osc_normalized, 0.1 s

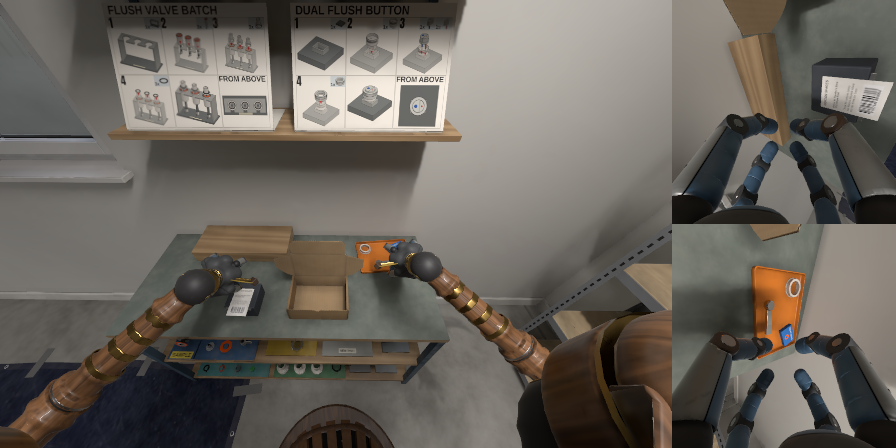R 634 -332 200, 68 -11 -73, 50 -66 56, 52, tips 0 -36 179, 35 0 179, 0 35 179, -35 0 179. L 626 308 235, 68 9 -73, -60 -51 -62, 32, tips 0 26 179, 25 0 178, 0 -26 179, -26 0 179. Base. Camera 116 -11 916, 71 -9 -69, -13 -99 0

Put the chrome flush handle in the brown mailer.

[0.028, -0.002, -0.017, 0.000, 0.000, 0.000, 0.47, 0.000, 0.000, 0.000, 0.000, 0.000, 0.000, 0.000, 0.000, 0.000, 0.000, 0.000, 0.000, 0.000, 0.000, 0.000, 0.000, 0.000, 0.000, 0.67, 0.000, 0.000, 0.000, 0.000, 0.000, 0.000, 0.000, 0.000, 0.000, 0.000, 0.000, 0.000, 0.000, 0.000, 0.000]
